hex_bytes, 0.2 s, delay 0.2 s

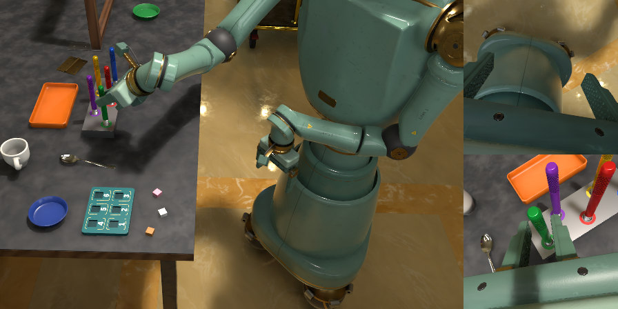R -259 796 949, -72 63 28, 37 0 93, 26. L 195 1047 942, 0 100 0, -65 0 76, 110. Camera 1712, 5 72 70, 100 -7 0

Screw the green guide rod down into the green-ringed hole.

8328037F27EB4E2811C3D800800800800800800000
